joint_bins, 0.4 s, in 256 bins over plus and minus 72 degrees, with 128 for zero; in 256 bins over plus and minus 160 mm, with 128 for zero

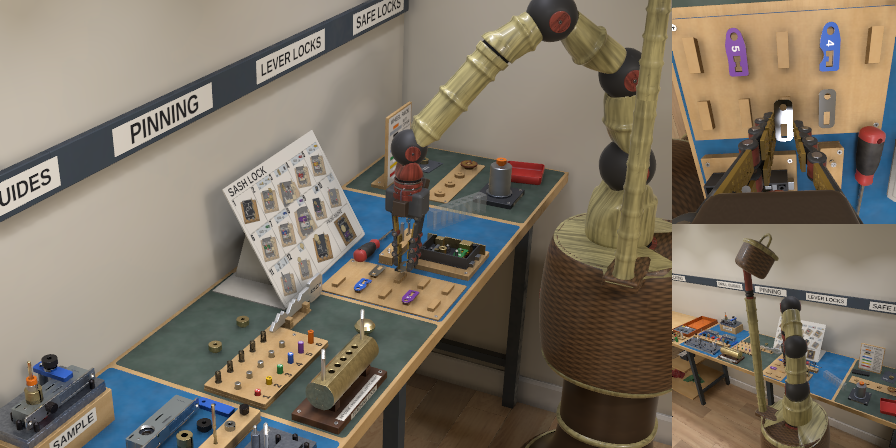R joints -37 9 34 96 0 41 -53, 450 319 52, 0 1 -100, 100 0 0, 23. Torso joints 177. Base. Camera -405 2231 1137, 43 -79 -43, -88 -48 0

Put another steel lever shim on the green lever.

135 106 130 149 127 126 121 30 128 128 128 128
